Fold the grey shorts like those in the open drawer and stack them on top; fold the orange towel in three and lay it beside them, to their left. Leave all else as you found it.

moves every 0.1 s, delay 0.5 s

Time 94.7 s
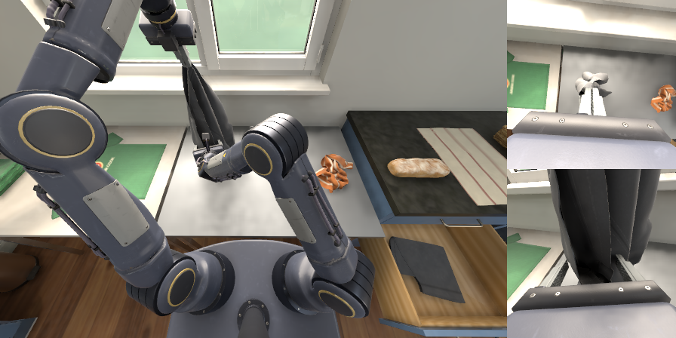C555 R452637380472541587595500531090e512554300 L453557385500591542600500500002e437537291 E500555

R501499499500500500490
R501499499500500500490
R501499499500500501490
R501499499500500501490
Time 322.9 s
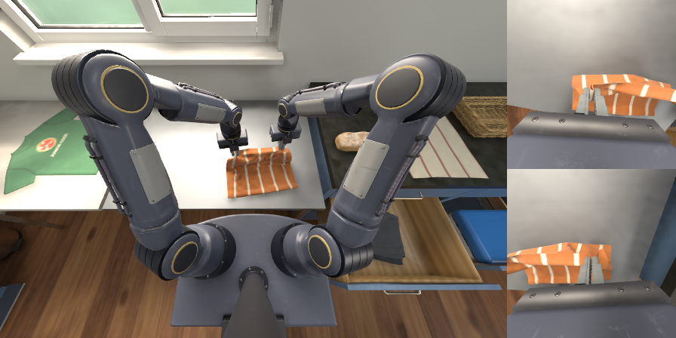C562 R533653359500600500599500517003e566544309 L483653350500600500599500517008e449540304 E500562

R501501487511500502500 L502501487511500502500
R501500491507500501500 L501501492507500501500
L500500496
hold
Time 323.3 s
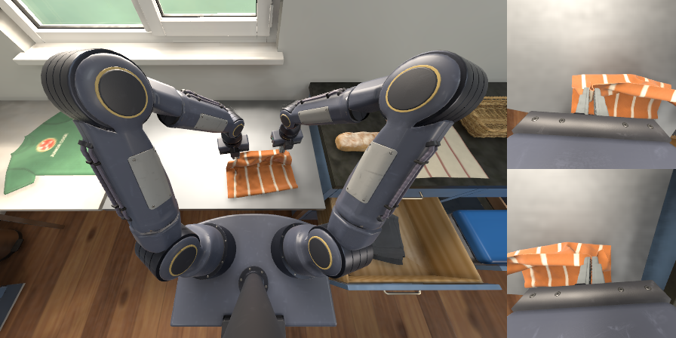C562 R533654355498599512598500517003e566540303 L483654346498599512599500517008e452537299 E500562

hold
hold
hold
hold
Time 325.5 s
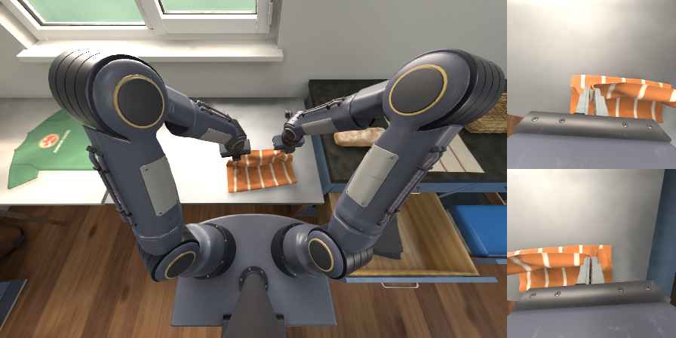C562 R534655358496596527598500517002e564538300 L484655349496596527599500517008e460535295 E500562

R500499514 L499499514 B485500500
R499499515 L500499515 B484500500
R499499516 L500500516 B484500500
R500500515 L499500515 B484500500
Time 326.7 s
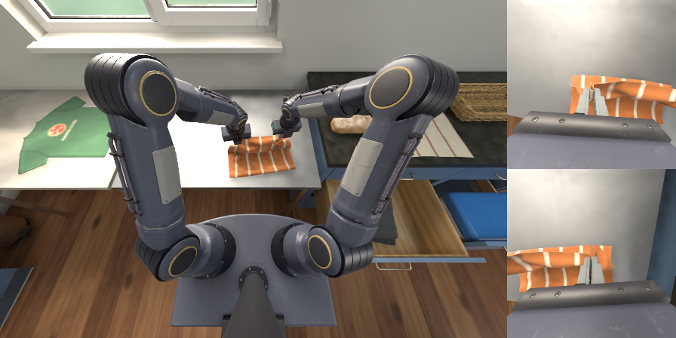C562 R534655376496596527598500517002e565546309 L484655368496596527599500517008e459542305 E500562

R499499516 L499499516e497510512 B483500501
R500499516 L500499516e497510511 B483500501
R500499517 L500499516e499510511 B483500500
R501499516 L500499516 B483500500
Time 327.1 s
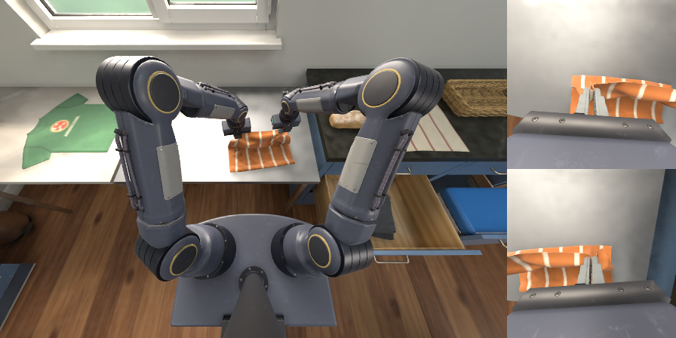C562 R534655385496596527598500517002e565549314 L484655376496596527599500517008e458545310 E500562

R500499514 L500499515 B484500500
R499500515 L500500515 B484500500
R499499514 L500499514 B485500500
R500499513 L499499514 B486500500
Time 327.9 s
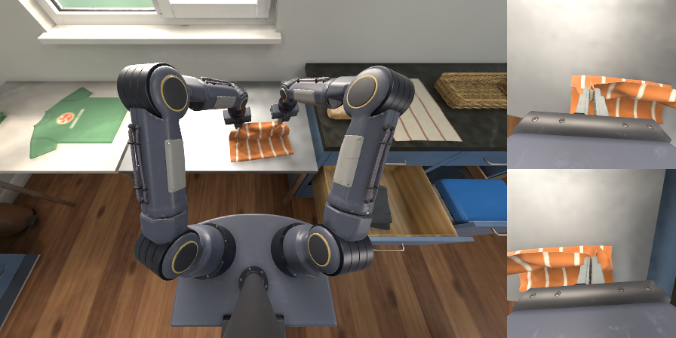C562 R534655399496596527598500517002e564557322 L484655390496596527599500517008e457552318 E500562

R499500510 L500500510 B489500500
R500499509 L499499509 B490500500
R500499508 L499499509 B491500500
R500499507 L500499507 B492500500
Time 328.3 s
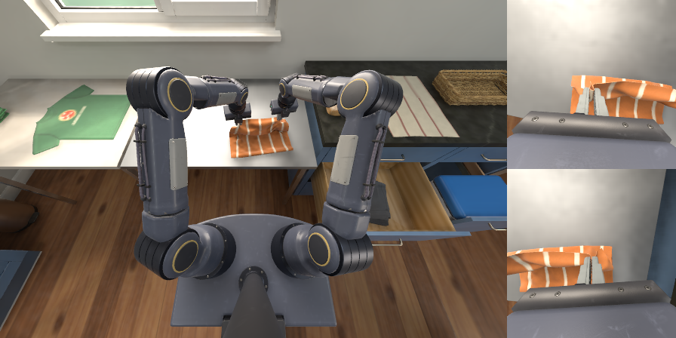C562 R534655405496596527598500517002e563561325 L484655396495596527599500517008e458556321 E500562

R500499507 L500499507 B492500500
R499499505 L500499506 B493500500
R499499505 L499500504 B494500500
R500499504 L500499503 B496500500
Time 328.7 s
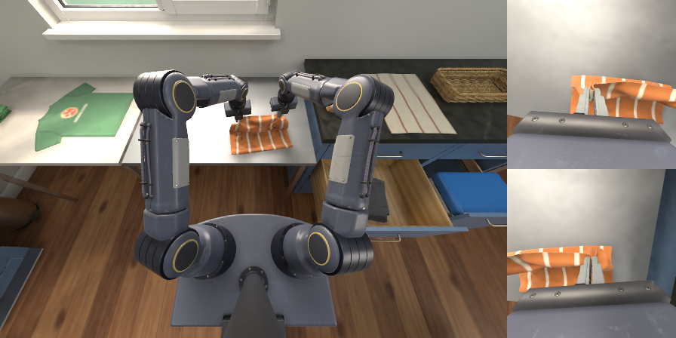C562 R534655410496596527598500517002e563565328 L484655401496596527599500517008e458559323 E500562

R500499503 L500499503 B497500500
B497500500
R500499500 L500499500
L500499499
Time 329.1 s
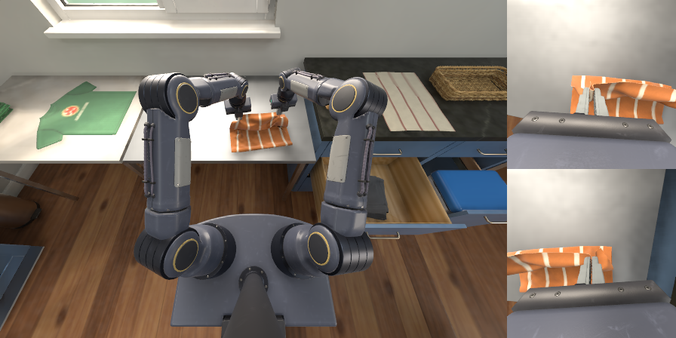C562 R534655413496596527599500517002e562568329 L484655405495596527599500517008e458561325 E500562

hold
hold
hold
hold
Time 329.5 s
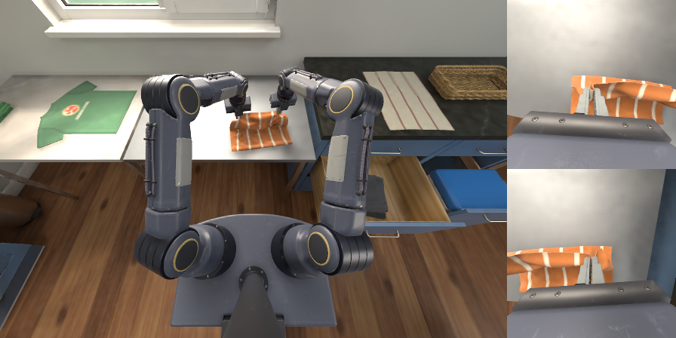C562 R534655415496596527598500517002e561569330 L484655406495596527599500517008e458562326 E500562

hold
hold
hold
Le489506505
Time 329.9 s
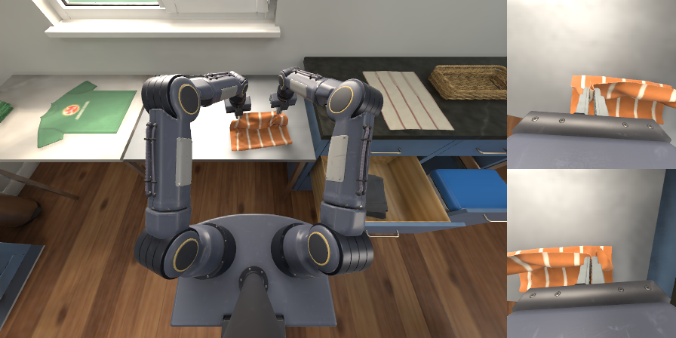C562 R534655415496596527598500517002e561569330 L484655406496596527599500517008e459563326 E500562

Le481509507
Le478511508
Le480513508
Le480514508
Le481516508
Le482516507
Le482518507
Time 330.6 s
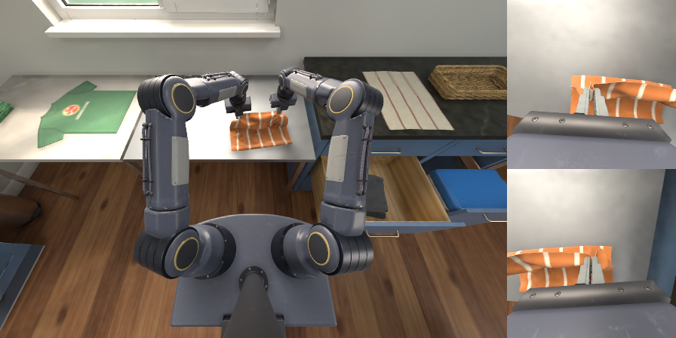C562 R534655415496596527598500517002e561569330 L484655406495596527599500517008e454564327 E500562

Le482520507
R500500497502500500500 L500501497502500500500e486516506
R501502493505500501500 L501502493505500501500e491502499
R502503488508500502500 L503503488509500501500e495491495
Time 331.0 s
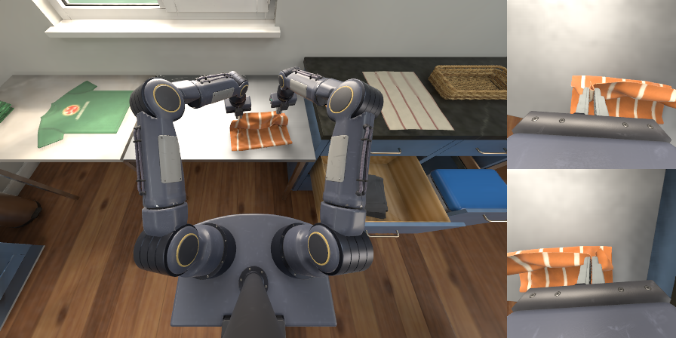C562 R534655415496596527598500517002e561569330 L484655406495596527599500517008e446569330 E500562

R503504486510500502500 L503504486510500502500
R503505487510500501500 L502505487510500502500
R502506488510500502500 L502505488509500501500
R501505488510500502500 L502505488509500501500
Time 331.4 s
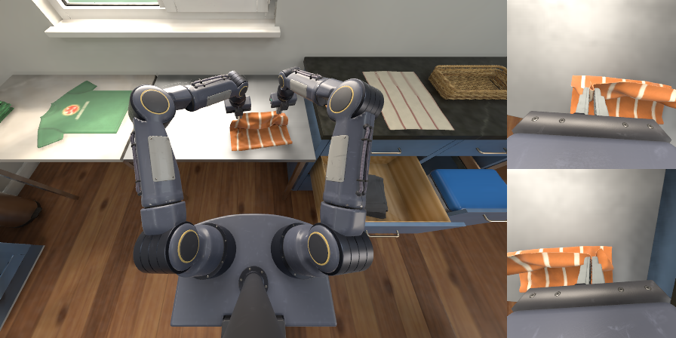C562 R534655415496596528598500517002e562568330 L484655406495596528599500517008e438575332 E500562

R501505489510500502500 L502505489510500501500
R501506490510500501500 L501506490509500502500
R502507490509500501500 L501506490509500502500
R501507489508500502500 L501507490508500502500
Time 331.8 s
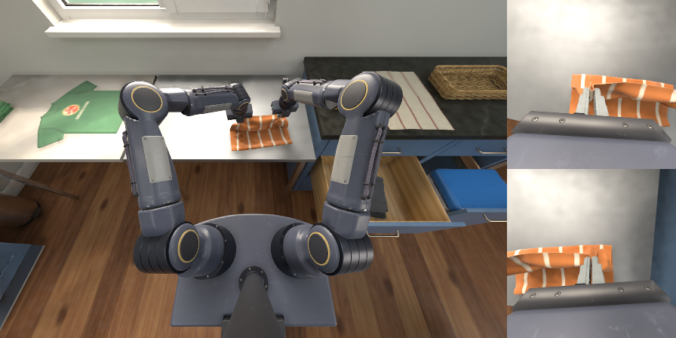C562 R535657410493591540599499517002e564561325 L485657401493591541599500517008e437570329 E500562

R501508489507500502500 L501507490508500501500
R501508490507500501500 L501507491508500501500
R501508491508501501500 L501507491508500501500
R501507492508501501500e453511500 L501508491508500502500
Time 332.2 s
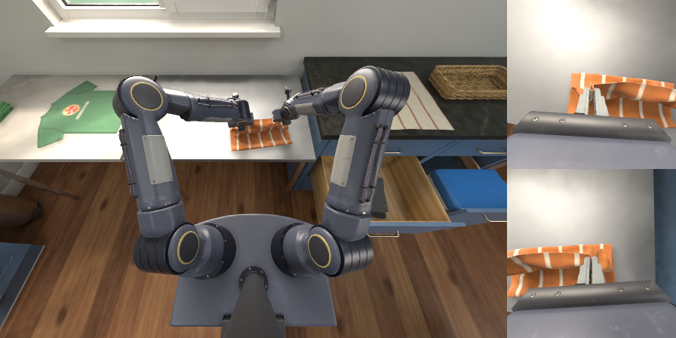C562 R536660406491584553599500517002e560556321 L486660397491584553599500517008e439565327 E500562

R501507492508500501500 L501508492508500501500
R501507492508500501500 L501509492508500501500
R501508493508500501500 L501509493508500501500
R501509494509500501500 L502509493508500502500
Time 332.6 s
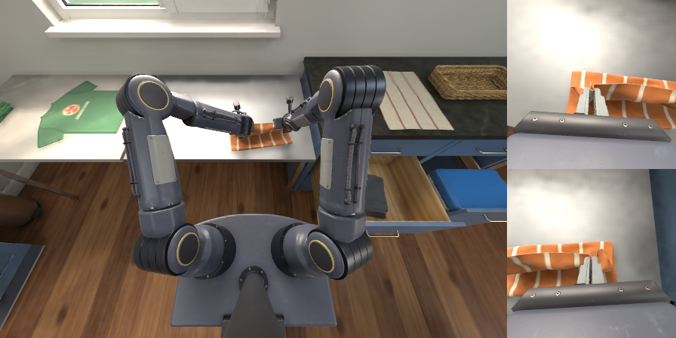C562 R536664402489577562598500517002e546554320 L486663393489577563599500517008e443565327 E500562

R502509494508500501500 L501508493507500502500
R501509493507500501500e482521506 L501509493507500501500
R501509494507500501500 L501510494507500501500
R501510494507500501500 L501510494507500501500e505520509
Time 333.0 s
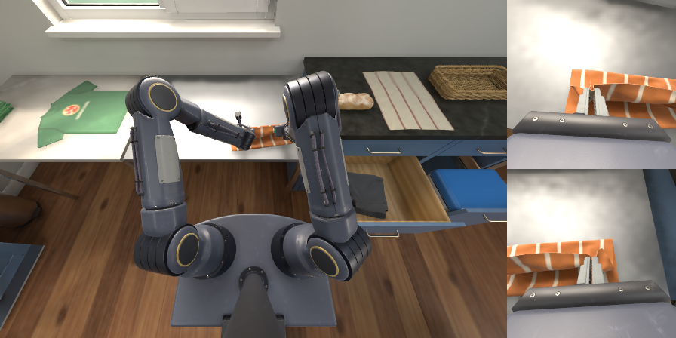C562 R537667399488569571599500517002e529559320 L487667390488569571599500517008e446567329 E500562

R502511494507500501500 L501510494507500501500
R501511494507500501500 L500511495507500501500
R501511495507500501500 L501511495507500501500
R501509496506500501500 L501509496506500501500
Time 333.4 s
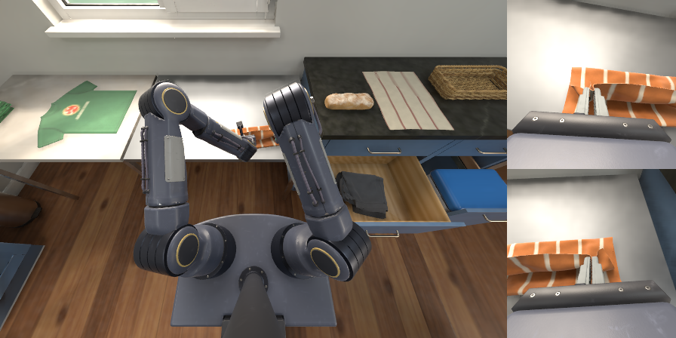C562 R537671396486561578599500517002e520567322 L487671388487560579599500517008e449573332 E500562

R500505497504500501500 L501505497504500500500
hold
hold
hold
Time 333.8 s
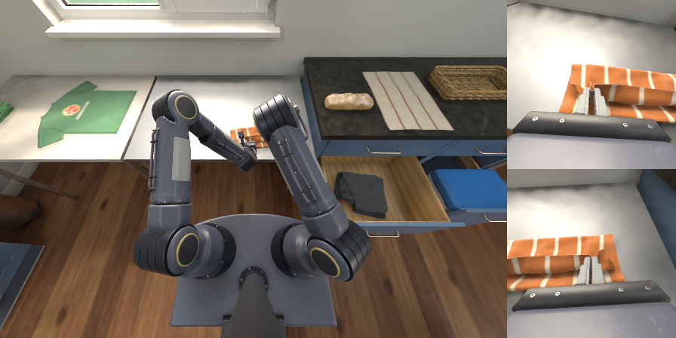C562 R538675394486553584599500517002e516576325 L488676386486553584599500517008e452581336 E500562

R501500498502500500505 L500500498502500501507
R501501496504500501507 L501500496504500501510
R501501494504500501500 L501500494505500501504
R501500494504500501506 L501500494504500501510
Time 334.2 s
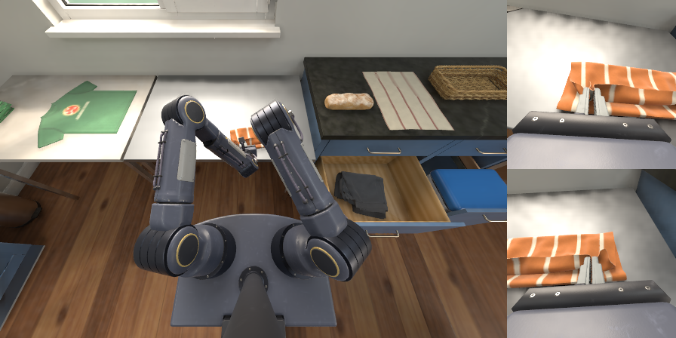C562 R538679393485547587599500517002e514581326 L488679385485547587599500517008e455585337 E500562

R501499493 L501500493503500500500
R501500492501500500508e496505499 L501499493501500500506
R501499492 L501499492
R501499491501500500507 L501499491500500500506
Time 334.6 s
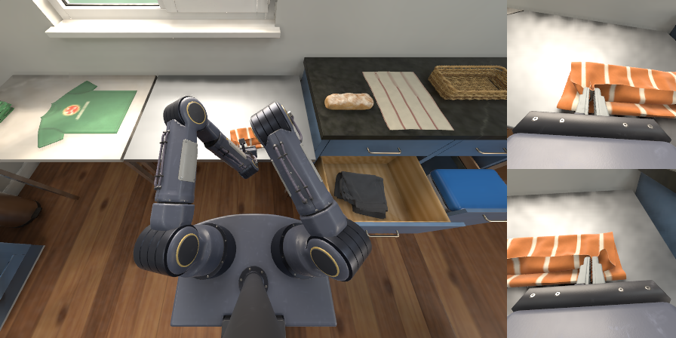C562 R538679393485544588599500517009e514583327 L488679384485544588599500517008e456587337 E500562

R502499490 L501499490
R502499489499500500508 L502499489500500500507
R502497487496500499500 L502497487497500500500
R502494485493500499507 L503494485493500499507
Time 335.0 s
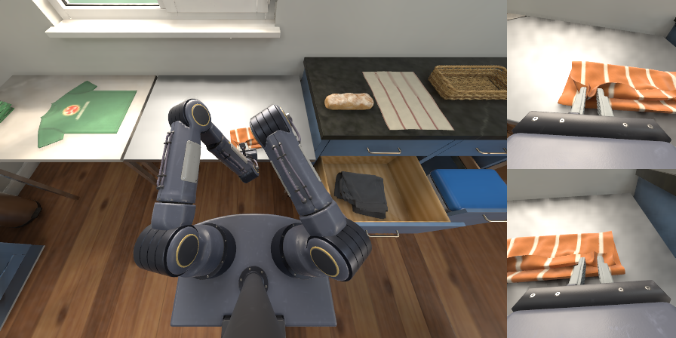C562 R538679390484541590599500517023e513585327 L488679382485541590599500517024e457589338 E500562

R502489483491500499500 L503489482491500498500
R503486483491500499500 L502487482491500499500
R502490488 L502490488494500499500
R501496495498500499500
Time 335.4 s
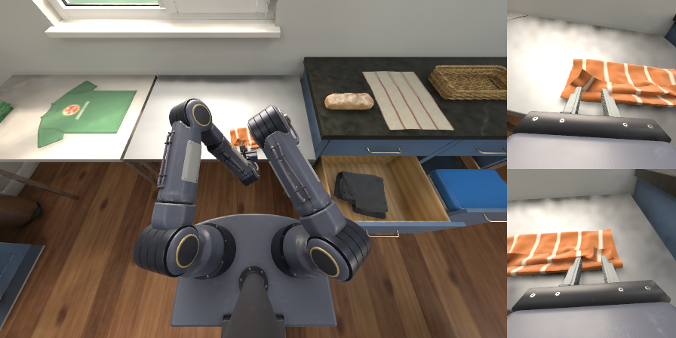C562 R539679386484541590599500517038e513585327 L489679378485541590599500517037e458589338 E500562

hold
hold
R499492503497500500504 L499492502497500500504
R498484506493500499508e506473487 L498484505493500499508
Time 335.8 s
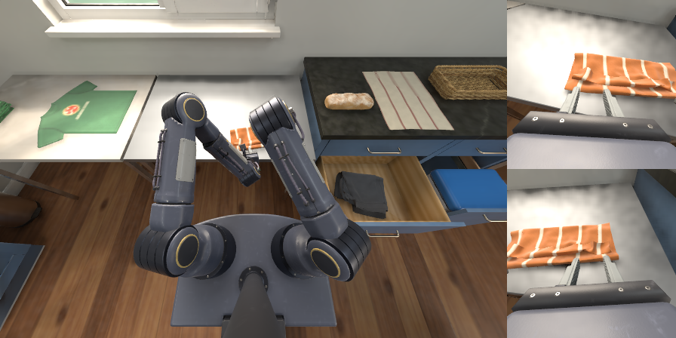C562 R540675380485552584599500517045e514575323 L490675371486551585599500516044e456581336 E500562

R498481507491500498500e509468483 L498480507491500498500
R498482507490500498511e514468484 L499481508490500499506
R499483507490500499500e519470486 L499484508490500499500
R499485508491500499505e522474489 L499485508491500498504
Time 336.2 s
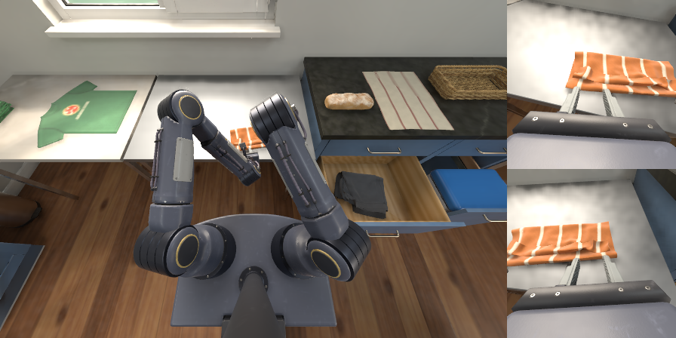C562 R540674378486553583599500517045e514573322 L491674370486553584599500517044e455580335 E500562

R499488508491500498500 L499488508491500498500
R498490508491500498500 L498490509491500499500
R498492509490500499500 L498492509491500498500
R499494509489500499500 L498493509490500498500
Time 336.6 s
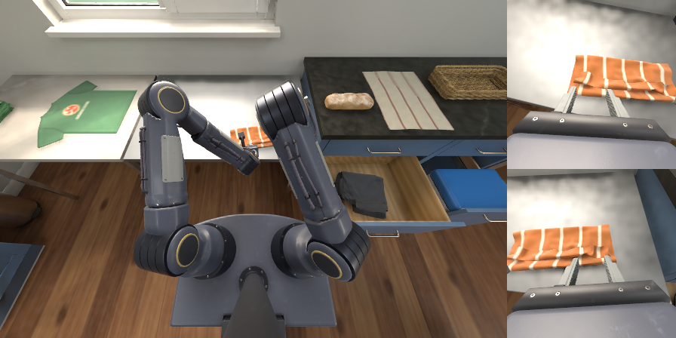C562 R540667382487563576599500517055e518561316 L490667373487563577599500517056e448570331 E500562

R500494509490500498500 L498493510490500498500
R499494510491500498500 L498494510490500499500
R499494511491500498500e565507509 L498494510490500498500
R500493512490500498500e555514510 L499495510490500498500
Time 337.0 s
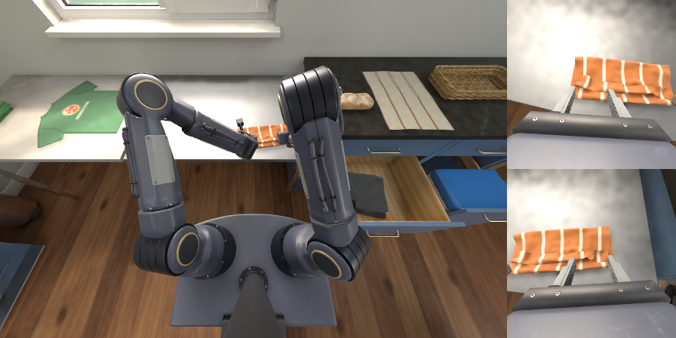C562 R539662385488573567599500517060e528551312 L489662377488573567599500517060e442563326 E500562

R498495510489500499500e539517511 L497496511490500498500
R496496510490500499500e525518512 L497497511490500498500
R496498510490500499500e513518514 L498498511490500498500
R496500510490500499500e506519515 L499499511490500499500
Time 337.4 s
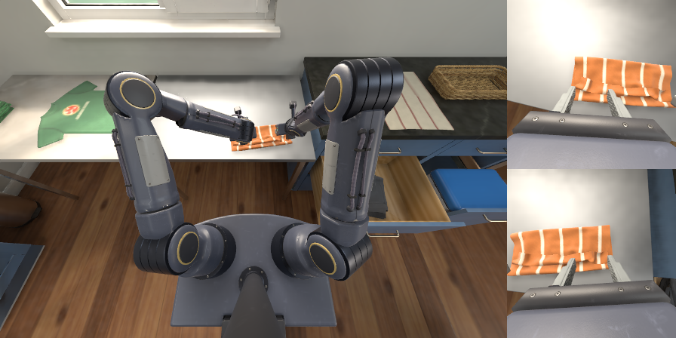C562 R538660390490583555599500517060e551547313 L488660382490583556599500517060e438561324 E500562

R496501511489500498500 L500501512490500499500
R496503511489500498500 L500503512489500498500
R495505511489499498500 L500505512489500498500
R495507511489500498500 L500507512489500498500
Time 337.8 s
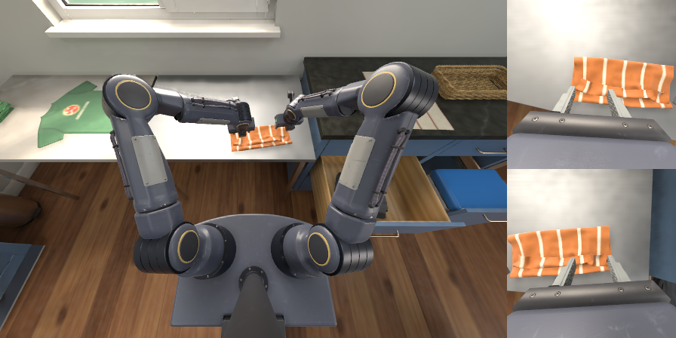C562 R538658395493590543599500517060e568553317 L487658386493590543599499517060e435564325 E500562

R494509511489500498500 L501509512489500498500
R493511511489500498500 L501511512489500498500
R494513511489500498500 L502513513489500499500
R493514511489500498500 L502514513489500499500
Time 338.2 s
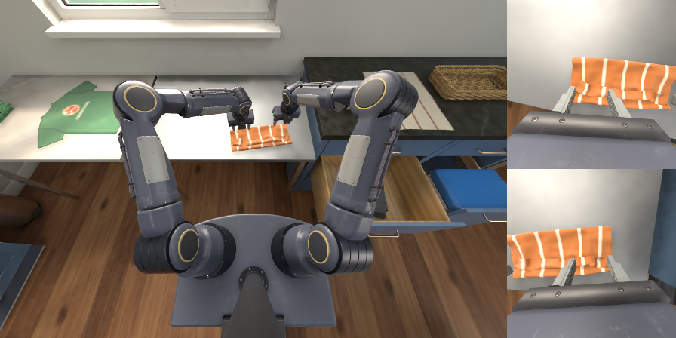C562 R536659400496596528599500516060e569561324 L487659392495596527599500517060e435571329 E500562

R496509507493500499500 L501509507493500499500
hold
hold
hold
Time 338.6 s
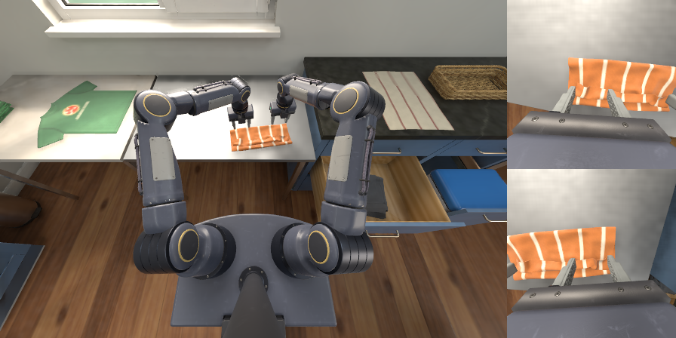C562 R534663405498599511599500517060e564573332 L487663397498599511599500517060e439581334 E500562

R500511499500500500493 L502511500500500500493
R499522498500500500486 L505521499500500500486
R499525497 L505525498
R500520496 L503520498
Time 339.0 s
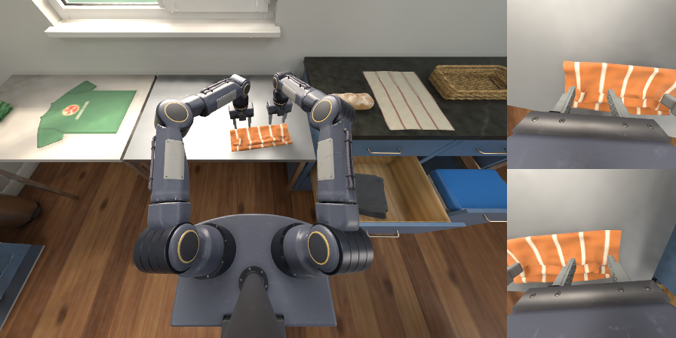C562 R532667408500600500599500517060e557585337 L488667401500600500599500517060e445590337 E500562

R500518495 L502519496
R501517495 L501517495e499513502
R501514493 L501514493
R501509492 L501510492
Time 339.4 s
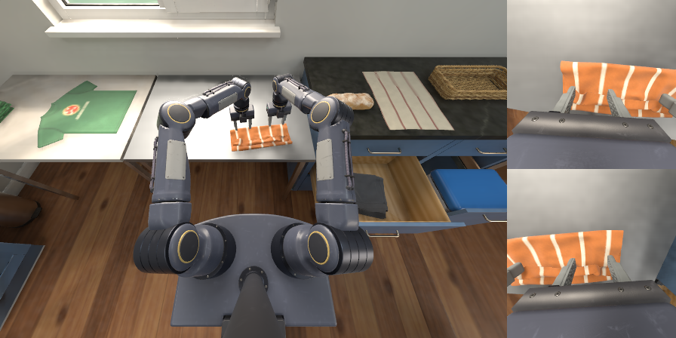C562 R532672408500600500599500517060e557587338 L489672401500600500599500517060e446593338 E500562

R501504490 L501504490
R501501489 L501500489
R502499487 L502499487
R502498487 L502500486
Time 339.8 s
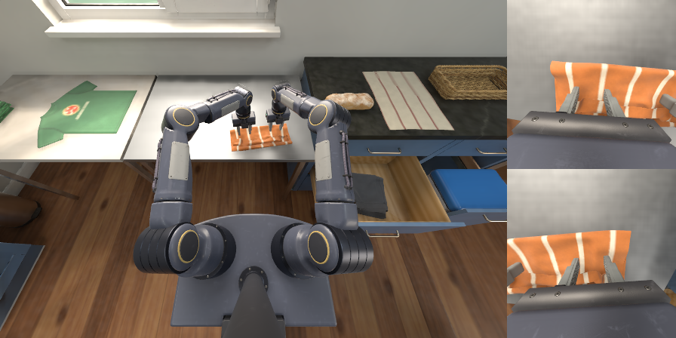C562 R532680407500600500599500517046e557591339 L490680400500600500599500517046e446597339 E500562

R502499486 L502499486
R503499486 L502499486
R503499486 L502499486
R502499487 L502499487
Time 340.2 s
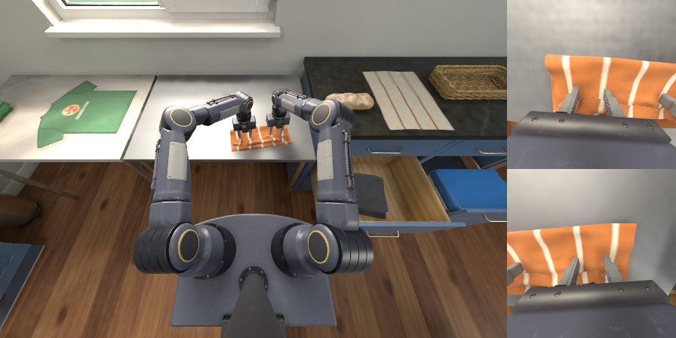C562 R532683403500600500599500517046e559589338 L491683396500600500599500517046e444597339 E500562

R501499487 L502499488
R502499487 L501499488
R502499488 L501498488
R502499489 L501499488
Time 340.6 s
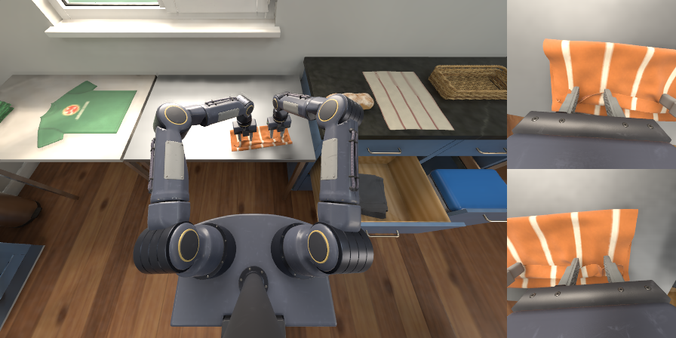C562 R533683398500600500599500517046e561583336 L492683391500600500599500517046e442593338 E500562

R501499493 L501499492
hold
hold
hold
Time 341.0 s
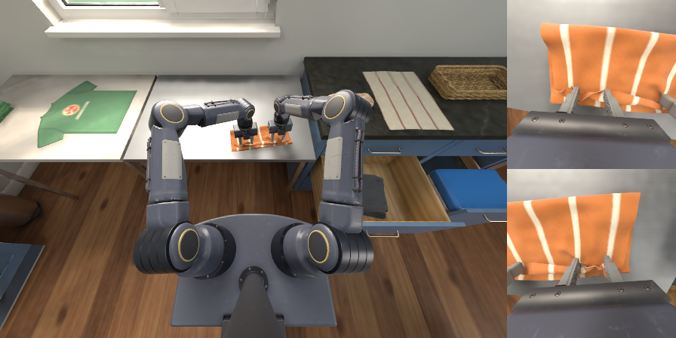C562 R534683393500600500599500517046e563579335 L493683386500600500599500517046e441591337 E500562

hold
R501498495 L500499495
R503498491 L499498491
R505498489 L498498489e493498498
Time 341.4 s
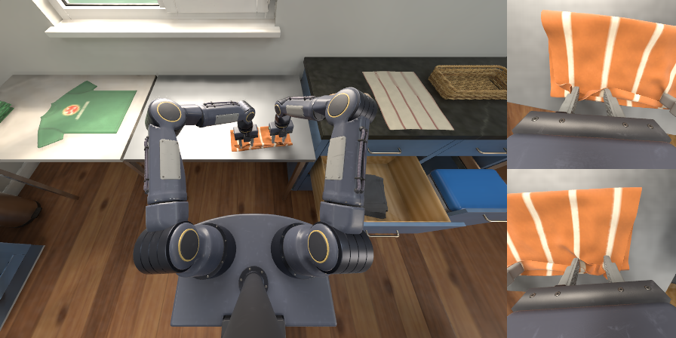C562 R535683390500600500599500517046e564577334 L493683383500600500599500517046e440589337 E500562

R505498490 L498498489
R504498490e507497497 L499499489
R504499490 L499499489
R505499490 L498499489
R505499491 L498499489
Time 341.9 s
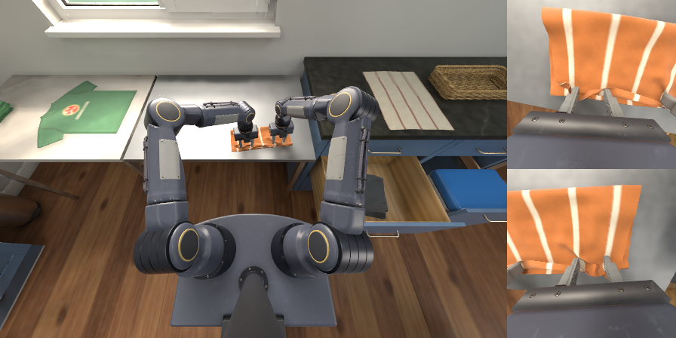C562 R535683389500600500599500517046e565576333 L493683382500600500599500517046e439588336 E500562

R505499490 L497499489
R505499491 L497499489
R505499490 L497499489
R506500489 L498500488
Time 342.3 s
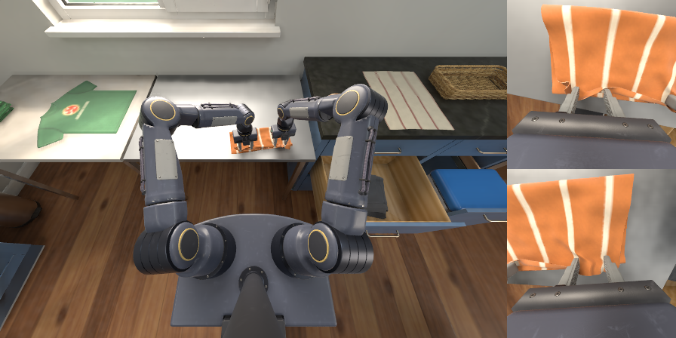C562 R538682385500600500599500517046e568573331 L492682377500600500599500517046e437586336 E500562

R507499487 L498499485
R508497484 L498497482
R507496485 L498496484
R505494488 L498494487e494495497
